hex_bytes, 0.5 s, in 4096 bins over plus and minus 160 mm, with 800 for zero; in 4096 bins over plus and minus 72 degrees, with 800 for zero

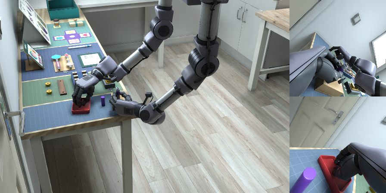R -290 827 1261, -31 89 -33, -62 -45 -65, 18, tips 15 31 124, 22 64 126, 5 64 125, -12 41 58, -28 39 53. L -117 779 1264, -34 0 94, 94 0 34, 10, tips 15 -34 124, 21 -58 125, 5 -59 124, -12 -43 55, -28 -40 51. Base. Camera 854, 0 53 85, 100 -1 0

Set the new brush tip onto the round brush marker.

7FF846777800800800CC68008008008008008008008008008057FC83D8007F9834800800800800800800FFF800800800800800800800800800800800800800800800800800800
